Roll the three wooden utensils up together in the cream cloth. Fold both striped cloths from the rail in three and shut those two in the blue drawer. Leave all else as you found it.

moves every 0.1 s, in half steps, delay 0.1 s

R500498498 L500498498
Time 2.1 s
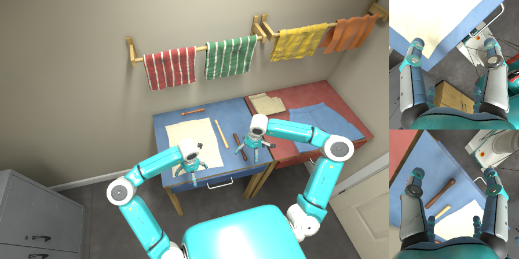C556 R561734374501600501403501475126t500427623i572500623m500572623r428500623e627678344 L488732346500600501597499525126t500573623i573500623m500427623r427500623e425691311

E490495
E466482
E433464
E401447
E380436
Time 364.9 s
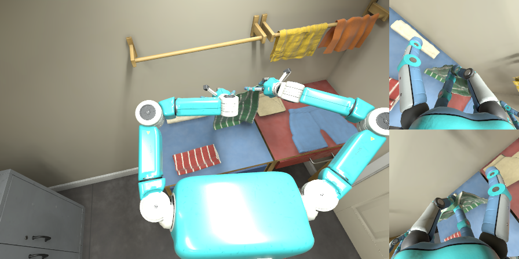C556 R572678430471556578512583445000t500496624i575500622m500504627r425500622e649649350 L520677418488556582487417555000t500506625i575500622m500497627r424500622e455649366

R486462540516500504500 L484464542514500505500
R486462540514500505500 L484464540514500503500
R486464540512500503500 L486464540514500503500
R485466538510500503500 L487464537512500503500
R489468533510500503500 L489468531510500503500
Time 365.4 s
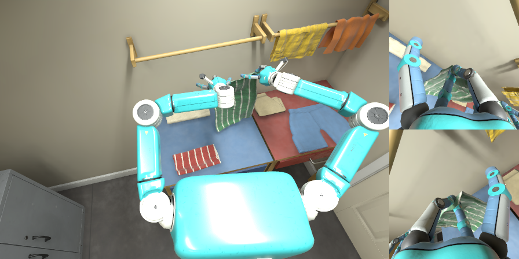C556 R567669441470545584510589456000t500496624i575500622m500504627r425500622e644648355 L516668429486545588490411544000t500505625i575500622m500497627r424500622e453647365

R490474523508500501500 L490476523508500501500
R493480515506500501500 L494482517506500501500
R497488506 L497488508
R500494502
hold
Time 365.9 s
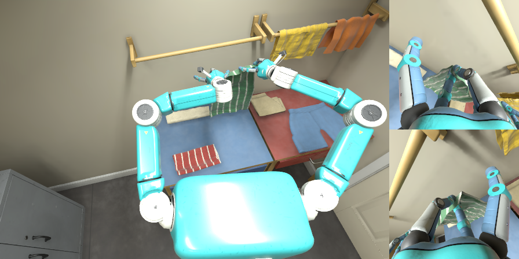C556 R566664447469540586508591460000t500496624i575500622m500504627r425500622e640648358 L514663435486540590492409540000t500505625i575500622m500497627r424500622e453646365

hold
hold
hold
hold
hold
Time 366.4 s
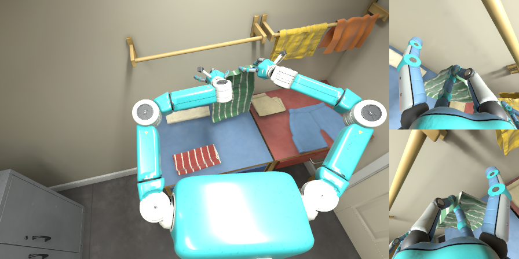C556 R566664447469540586508591460000t500496624i575500622m500504627r425500622e640648358 L514663435486540590492409540000t500505625i575500622m500497627r424500622e453646365

hold
hold
hold
hold
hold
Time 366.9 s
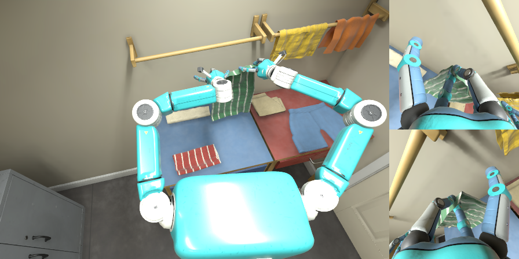C556 R566664447469540586508591460000t500496624i575500622m500504627r425500622e640648358 L514663435486540590492409540000t500505625i575500622m500497627r424500622e453646365

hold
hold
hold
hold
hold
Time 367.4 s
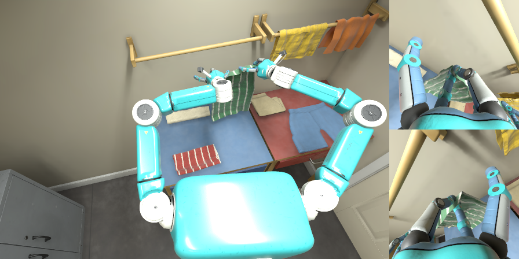C556 R566664447469540586508591460000t500496624i575500622m500504627r425500622e640648358 L514663435486540590492409540000t500505625i575500622m500497627r424500622e453646365

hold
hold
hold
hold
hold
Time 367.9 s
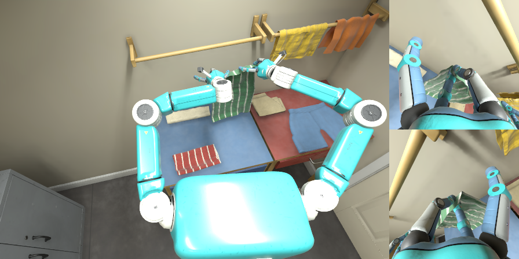C556 R566664447469540586508591460000t500496624i575500622m500504627r425500622e640648358 L514663435486540590492409540000t500505625i575500622m500497627r424500622e453646365

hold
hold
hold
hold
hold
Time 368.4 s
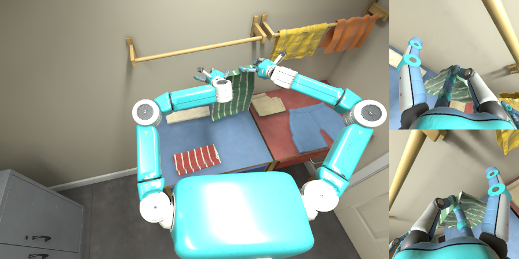C556 R566664447469540586508591460000t500496624i575500622m500504627r425500622e640648358 L514663435486540590492409540000t500505625i575500622m500497627r424500622e453646365

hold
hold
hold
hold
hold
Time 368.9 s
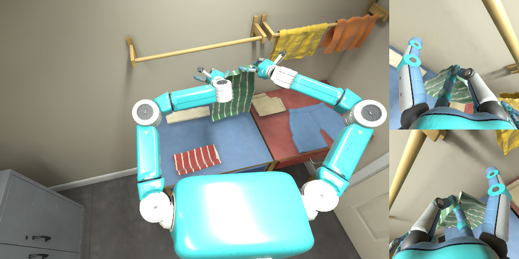C556 R566664447469540586508591460000t500496624i575500622m500504627r425500622e640648358 L514663435486540590492409540000t500505625i575500622m500497627r424500622e453646365

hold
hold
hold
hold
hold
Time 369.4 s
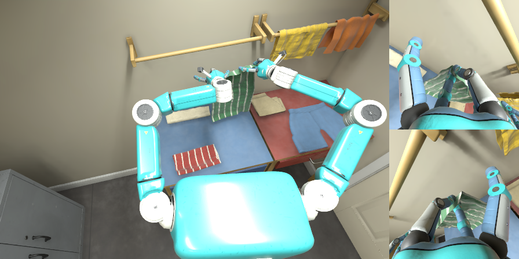C556 R566664447469540586508591460000t500496624i575500622m500504627r425500622e640648358 L514663435486540590492409540000t500505625i575500622m500497627r424500622e453646365

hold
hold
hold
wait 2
R500502496 L500502496
R498508496498500500500 L498510496498500498500
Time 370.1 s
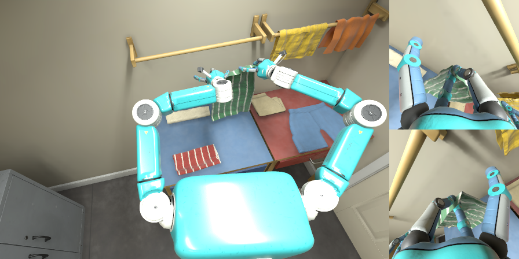C556 R566664447469540586508591460000t500496624i575500622m500504627r425500622e640648358 L514663435486540590492409540000t500505625i575500622m500497627r424500622e453646365

R498516496496500498500 L496516496496500498500
R496522496494500499500 L496520496494500499500
R497526492494500499500 L497524492494500499500
R499526490494500499500 L501526488494500499500
R504524482494500499500 L504524482492500499500
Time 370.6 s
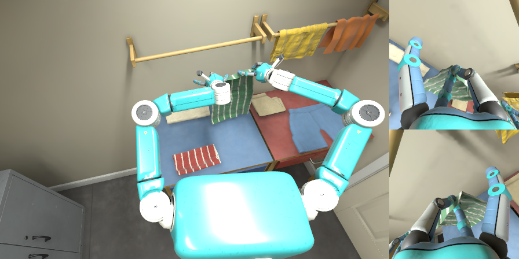C556 R565670446470545584509589456000t500496624i575500622m500504627r425500622e640649359 L513669434486545588490411544000t500505625i575500622m500497627r424500622e452649366

R505522471492500497500 L508522473492500499500
R509522465490500497500 L509522465492500497500
R510520461490500497500 L510522459490500497500
R514522457490500497500 L514520457488500497500
R520520454488500497500 L518520454488500497500
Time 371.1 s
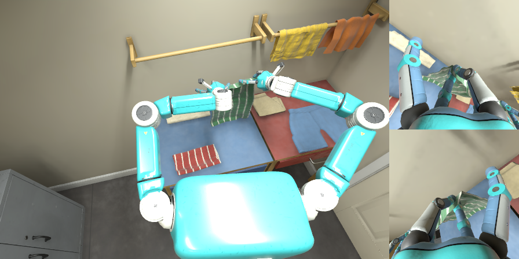C556 R567677438471552580511585449000t500496624i575500622m500504627r425500622e643650356 L516676426488553584489415551000t500505625i575500622m500497627r424500622e451651366

R522520452486500497500 L519520450488500497500
R520518452488500497500 L519520450488500497500e510496499
R520520452488500497500 L520520452486500497500
R520522452486500495500 L520522452486500497500
R518524454486500495500e516494478 L518522454486500495500
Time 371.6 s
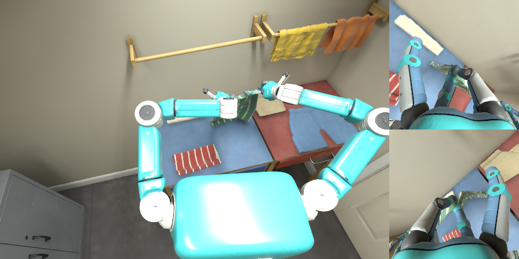C556 R573684425472562573513578439000t500496624i575500622m500504627r425500622e650650350 L521683413489563577486422561000t500506625i575500622m500497627r424500622e454651367

R516524456486498497500e518494476 L516524454486500495500
R518524456486500497500 L516524454486500497500
R518524454486500495500 L518524454486500497500
R518524454486500495500 L518524454486500495500
R516526454486500495500 L516524454486500495500e512502501
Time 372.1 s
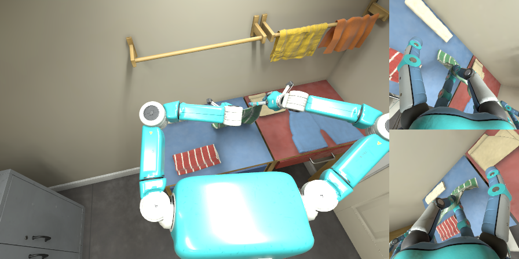C556 R577691413475572564516569429000t500496624i575500622m500504627r425500622e654649345 L526690401492573568484431571000t500506625i575500622m500497627r424500622e457653368

R516526454484500496500 L516526454486500497500e514490497
R516526454484500498500 L516526454486500497500e514496499
R516526456486500497500 L514526455484500496500e512508503
R514528458486500495500 L512526457484498496500e511514505
R513526463486500495500 L512526461486498497500
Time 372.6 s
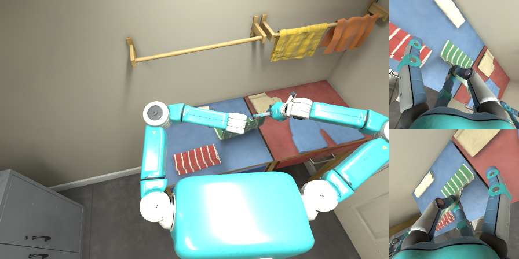C556 R582699401477581554518558421000t500496624i575500622m500504627r425500622e658650340 L529698389494582557482443580000t500506625i575500622m500497627r424500622e461654368

R511526463486500495500 L513524463486500497500
R511522467487500495500 L511522469486500497500
R508518473487502495500 L510520473488500499500
R506514479490502497500 L506514479492498499500
R503510486494500497500 L505508486494498499500
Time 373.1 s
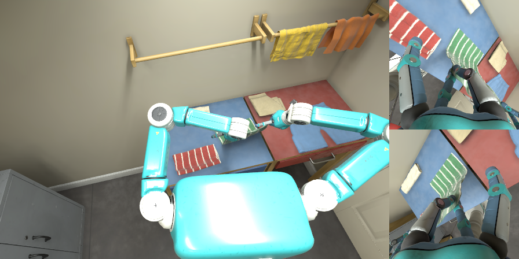C556 R585706393481588544520547414000t500496624i575500622m500505627r425500622e660651338 L533705380495588547480453586000t500506625i575500622m500497627r424500622e464658369

R501504492 L501504492
hold
hold
hold
hold
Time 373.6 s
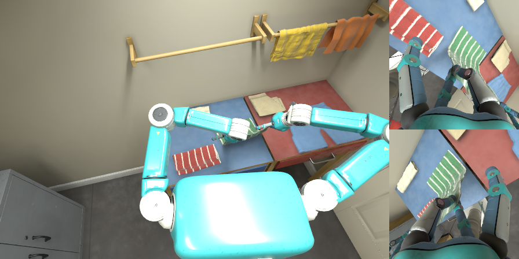C556 R585707391482589542521545413000t500496624i575500622m500505627r425500622e660651338 L533706379496589545479455587000t500506625i575500622m500497627r424500622e464659369

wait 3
R503498490498500500500 L501498492498502500500
R504498480496502500500 L505498486496502500500
R505500471494502499500 L506500479494500501500
R507502465494502497500 L506500475492500501500
R509504463492502497500 L507504471492500499500
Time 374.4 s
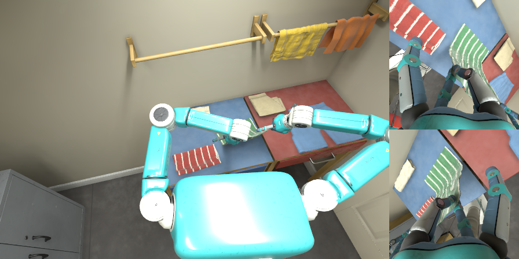C556 R586708387483590540520542412000t500496624i575500622m500505627r425500622e660651337 L534707376495590542480458588000t500506625i575500622m500497627r424500622e465659369

R509506463490502497500 L507508469490500499500
R509514467489502495500 L507514471488500501500
R507520471487500493500 L508520475486500501500
R506530475487500493500 L508528477486500499500
R506536479487502493500 L506536477486500499500
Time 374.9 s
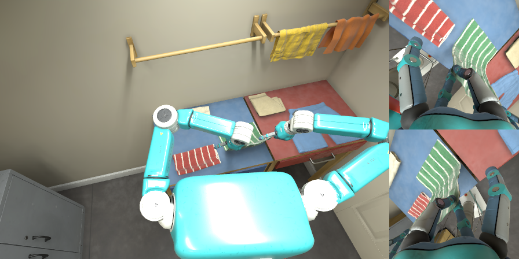C556 R588712378488594531520533408000t500496624i575500622m500505627r425500622e661651335 L536711369496594533480467592000t500506625i575500622m500497627r424500622e468662370

R504542484487502495500 L506542479486500499500
R505542486487500495500e492506517 L506542481488498499500
R505542487487500493500 L506540483488498497500
R503538492487500493500 L504538484486500497500
R503540494487500495500 L505538487486500497500
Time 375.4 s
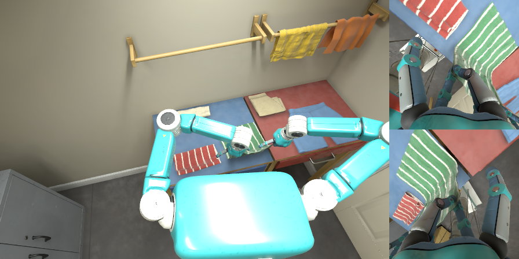C556 R590724374494598520521521404000t500496624i575500622m500505627r425500622e660653339 L537723364497598521479479595000t500506625i575500622m500497626r424500622e469670371

R503540494487498495500 L505540487486498499500
R501536494487498495500 L505536489488498499500
R500532496489498495500 L503532492490498497500
R500524498492500497500 L501526494492498497500
R502516500494500499500 L501516494494500499500
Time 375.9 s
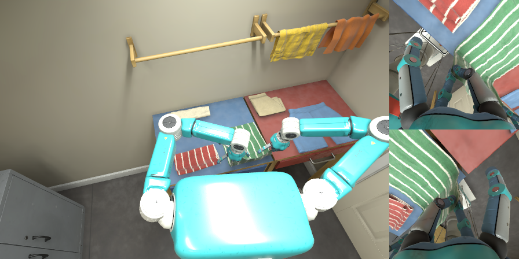C556 R590734373498600509523509403000t500496624i575500622m500505627r425500622e657657346 L538733361498600509477491597000t500506625i575500622m500497626r424500622e469679372

R502508498 L502506496
hold
L500498498
hold
L500498500
R500500504498500498500 L500500504496500500500
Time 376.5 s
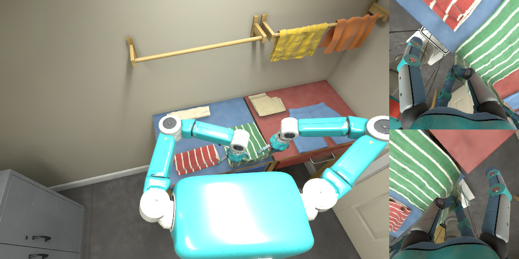C556 R591736373498600507523507403000t500496624i575500622m500505627r425500622e656659347 L539735361499600507477493597000t500506625i575500622m500497626r424500622e469681372

R499504510494500499500 L501504508494500499500
R499508516492500499500 L501508512492498499500
R500512520490500497500 L501512516490500499500
R500514524488500497500 L502516520486500497500
R501516528486500497500 L502516524486500497500
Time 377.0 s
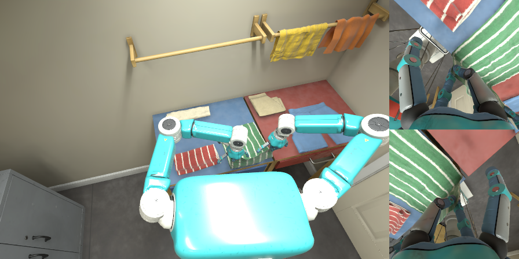C556 R591739377500600500523500403000t500496624i575500622m500505627r425500622e654660350 L539738364499600500477500597000t500506625i575500622m500497626r424500622e468684372

R501516528486500495500 L502516524486500497500
R498518526486500495500e475508528 L502518524486500497500
R498518526488500497500 L500518524486500499500
R497516528490500497500 L498518524488500499500
R499516528490500497500 L498518524490500499500
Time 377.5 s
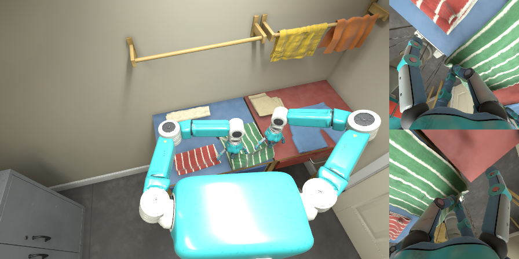C556 R591744384503599487523486404000t500496624i575500622m500505627r425500622e648663358 L539743371501599486477514596000t500506625i575500622m500498626r424500622e467689372

R498518526488500497500 L498518526490500499500
R496518526490500497500 L498518526488502499500
R496518526490500497500 L498518524488502499500
R496518526490500497500 L496518524488500499500
R496518526490500497500 L496520526490500499500
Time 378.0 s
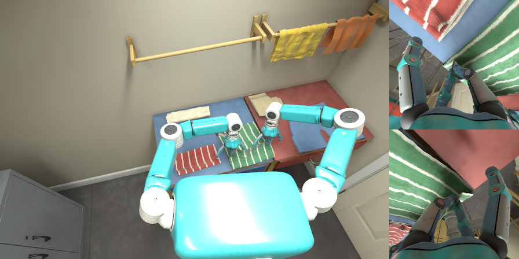C556 R590749392506597476522475406000t500496624i575500622m500505627r425500622e641669364 L539749378502597475478525594000t500506625i575500622m500498626r424500622e468694371

R496520524488500497500 L496520524488500499500
R496522524488500497500 L496520522488500499500
R496522524488500497500 L496522522488502499500
R496520522488500497500 L498522522488502499500
R496518520490500497500 L498520520488500499500
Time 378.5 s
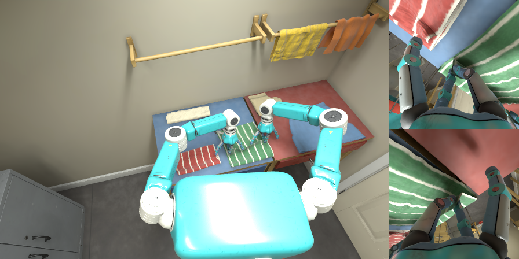C556 R589756398509593465521464409000t500496624i575500622m500505627r425500622e633676370 L538755384502593463479536591000t500506625i575500622m500498626r424500622e472698369

R496518518492500497500e465518515 L496518518490500501500
R497514514492500499500 L495514513492502501500
R497508510494500499500 L497508508494500501500
hold
L500500500500500500500
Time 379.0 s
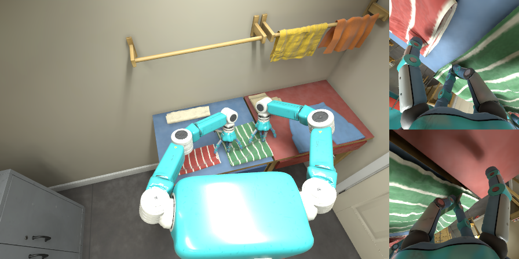C556 R588760403511590457520456413000t500496624i575500622m500505627r425500622e625681374 L537759388502590456479544587000t500506625i575500622m500498626r424500622e479701367

L500498498
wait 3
Rt500516489i502500499m500471482r498500499 Lt500481487i502500499m500527482r498500499
R500498500t500500495i508500496m500490492r490500495 Lt500498495i509500495m500508493r490500495
Rt500483499i516500491m500514497r485500491 Lt500515498i515500492m500484497r485500491
Rt500480499i515500491m500525497r486500491 Lt500519499i516500490m500474498r487500492
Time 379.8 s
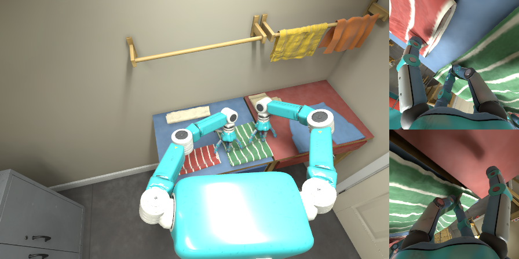C556 R588760403511590458520456412000t500495624i577500621m500504627r422500621e624681374 L537759388502590456479543588000t500506625i578500621m500498626r421500621e479701367

Rt500476500i511500493m500529496r489500492 Lt500523499i513500491m500470496r493500494
Rt500487500i508500494m500518498r492500494 Lt500512500i505500495m500481499r496500497
Rt500495500m500507499 Li505500495m500492500r495500495
Ri504500497 Li503500497m500499501r494500495
L500498500t500499500
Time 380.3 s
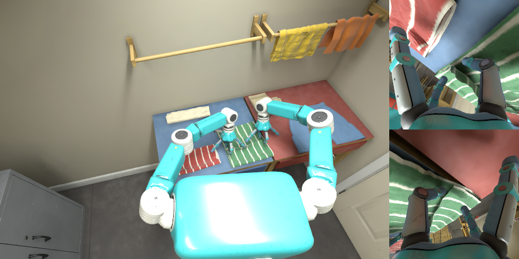C556 R588760403511590458520456412045t500471623i594500610m500529622r405500610e624681374 L537759388502590456479543588044t500529623i594500610m500471623r407500612e479701367

R500496500r499500499
R500496502 L500496502
L500496502
R498498502 L498496502
R498498504 L498498504
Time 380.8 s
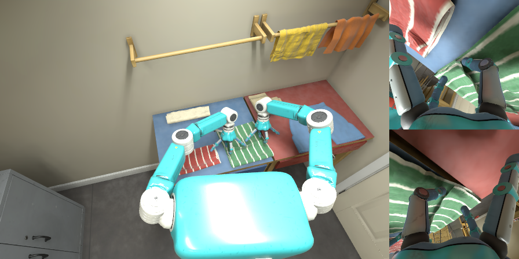C556 R588760403511590458520456412044t500471623i597500608m500529623r404500608e624682374 L537759389502590456479543588043t500528623i596500608m500472623r404500609e480701367

R498496504 L499498506
R498496504 L498498504
R499496506 L496496504
R497498506 L497496506
R497498508 L499496508
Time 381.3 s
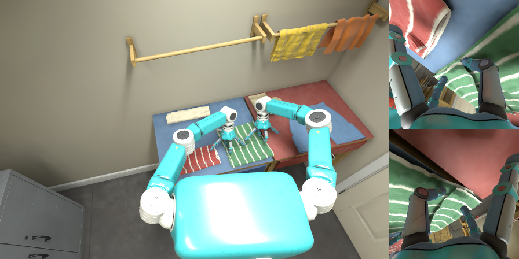C556 R588760405511590458520456412044t500471623i597500608m500529623r404500608e622682375 L536759390502590456479544588043t500528623i596500608m500472623r404500609e481701367

R497498508 L499498510
R497496512504500502500 L497496512502500500500
R496496516506500501500 L496496516506500499500
R494494523508500501500 L494494521508500499500
R492492525508500501500 L492494525508500499500
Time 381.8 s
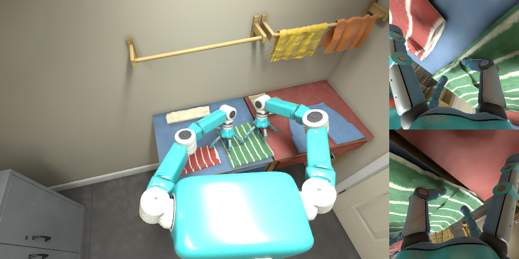C556 R587760408510591459521458412044t500471623i597500608m500529623r404500608e620683375 L536759394502590457479542588043t500528623i596500608m500472623r404500609e483699367

R492490527510500503500 L491492529510498501500
R493488529514500503500 L491490529514498501500
R491484533518500504500 L491484531520500500500
R489478537521502506500e500480500 L489478535524502500500e475476512
R489478537523502506500 L491480535526500500500e473474513
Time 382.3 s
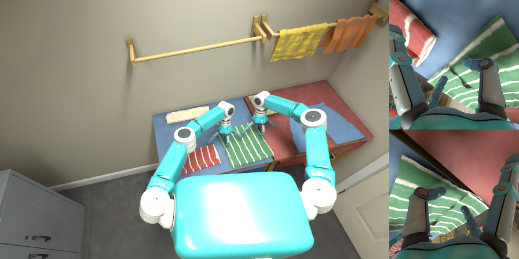C556 R584758417508595470522469407044t500471623i597500608m500529623r404500608e618682376 L533757402502595468479531593043t500528623i596500608m500472623r404500609e482697368

R489484537527502506500 L491486535526500500500
R489494535527504506500 L491494533526502502500
R491502531525504506500 L491502531524502504500
R492506525520502504500 L494508523522502502500
R494508519516502504500 L496508516516502502500
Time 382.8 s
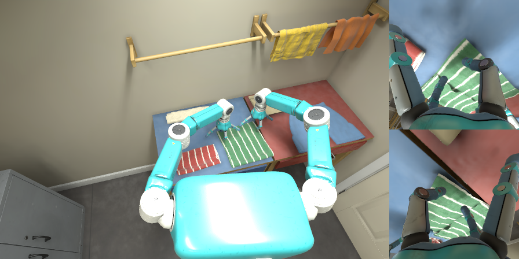C556 R581756427502600492520492402044t500471623i597500608m500529623r404500608e620679375 L531755412501600491480509598043t500528623i596500608m500472623r404500609e476692370

R495504511510502503500 L495504511510500501500
R498500504504500502500
R500498500 L500498500502500500500
L500498498
hold
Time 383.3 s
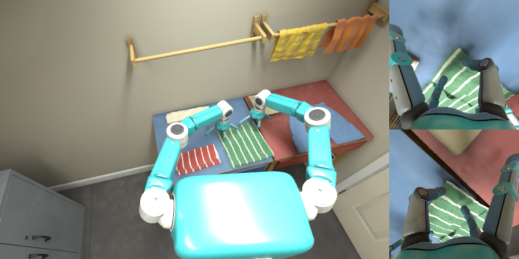C556 R580758431500600500520500402044t500471623i597500608m500529623r404500608e621679375 L530757416500600500480500598043t500528623i596500608m500472623r404500609e474692370

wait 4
R502498498
hold
hold
hold
R500500498 L500500498
R500504498 L500504498
R498508496 L500508496
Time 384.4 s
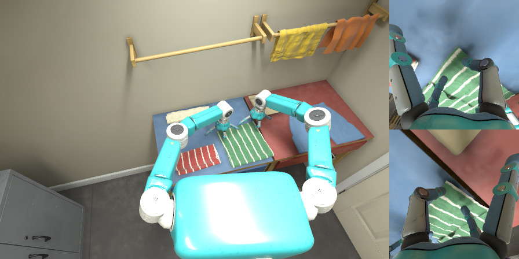C556 R581758430500600500520500402044t500471623i597500608m500529623r404500608e621679375 L530757415500600500480500598043t500528623i596500608m500472623r404500609e474693370

R497512494 L500512496
R497514492500502500500 L500514496
R499516490 L500514496500502500500
R499516492 L498514496
R497514494 L498512496
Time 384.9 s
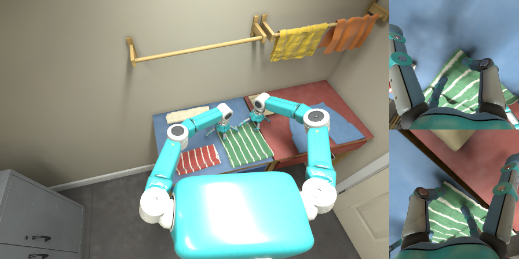C556 R580763429500600500519500402044t500471623i597500608m500529623r404500608e621682375 L530761415500600500481500598043t500528623i596500608m500472623r404500609e474695370

R497510494 L498510496
R500506496 L500506498
hold
R500498498
Rt500503499i499500501m500495499r501500501 L498502498
Rt500509497i497500503m500488496r504500504
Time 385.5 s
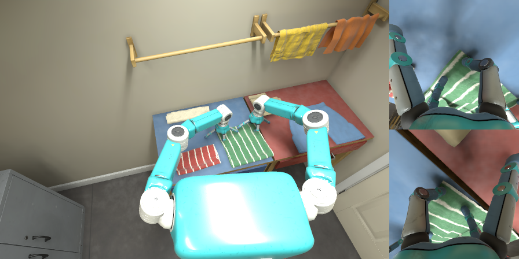C556 R580765428500600500519500402044t500471623i597500608m500529623r404500608e621683375 L530763415500600500481500598043t500528623i596500608m500472623r404500609e474696369

Rt500513495i494500505m500482493r505500504
Rt500509497i494500505m500487495r505500504
R500498500t500493503i502500498m500510504r497500498
R500500500 L500504498
R500502498
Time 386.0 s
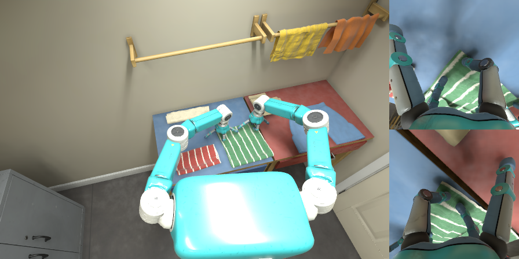C556 R580765428500600500519500402020t500481620i592500613m500515618r408500612e621683375 L530763415500600500481500598043t500528623i596500608m500472623r404500609e474696369

R500502498t500496501
Rt500496501m500506501
Rm500507502 Lt500500501
Rt500495501m500508502
Rt500501501m500501502 Lt500496501m500503501
Rt500502501m500499502 Lt500495500m500504500
Rt500503501m500498501 Lt500494500m500505500
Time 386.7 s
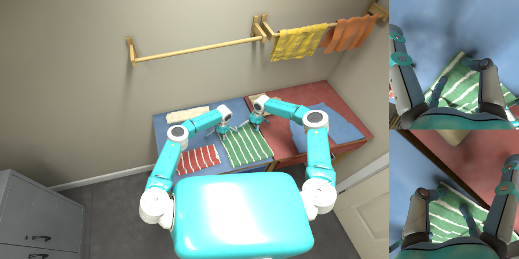C556 R580765428500600500519500402036t500474622i596500609m500524622r404500609e621684375 L530763415500600501481500598042t500528624i596500608m500472623r404500609e474696369

Rt500504501m500497501 Lt500494500m500505500
Rt500505500m500496500 Lt500494500m500505500
Rt500505500 Lt500495500m500505500
Rt500505500m500496501 Lt500495500m500505500
Rt500505500m500496501 Lt500495500m500504500
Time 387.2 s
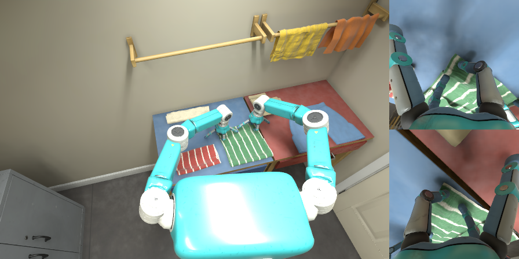C556 R580765429500600500519500402026t500480623i596500609m500520623r404500609e621683375 L530763415500600501481500598026t500518623i596500608m500479623r404500609e474696369

Rt500505500m500496500 Lt500495500m500504500
Rt500505500m500495500 Lt500496500m500504500
Rt500505500m500496500 Lt500496500m500504500
Rt500504500m500496500 Lt500496501m500504501
Rt500504500m500496500 Lt500496501m500504501
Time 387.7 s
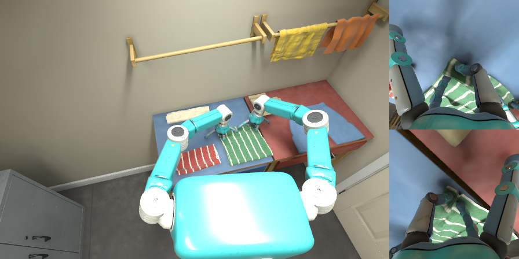C556 R580765429500600500519500402012t500488623i596500609m500514623r404500609e621683375 L530763415500600500481500598012t500511623i596500608m500485623r404500609e474696369

Rt500504500m500496500 L498504498t500496501m500504501
Rt500504501m500496501 Lt500496500m500505500
Rt500504500m500496500 Lt500495500m500505500
Rt500505500m500495500 Lt500495500m500505500
Rt500506499m500494499 Lt500499499m500502499
